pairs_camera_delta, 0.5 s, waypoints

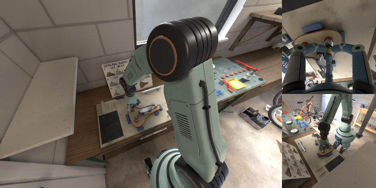R -67 91 701, 0 63 78, 37 -72 59, 17, tips 0 -16 132, 14 8 132, -14 8 132. Base. Head -22 51. Camera 709, 0 -63 -77

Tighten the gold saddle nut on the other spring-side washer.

position x=+0 y=+0 z=+0 rotation rx=-0.1 ry=-40.6 rz=-49.3 grip=-1 thumb thumb_x=+0 thumb_y=+1 thumb_z=+0 index index_x=+0 index_y=+0 index_z=+0 middle middle_x=+1 middle_y=-1 middle_z=+0 | base forward=+0 left=+1 turn_left=+0.0 | head pan=+0.1 tilt=+0.0
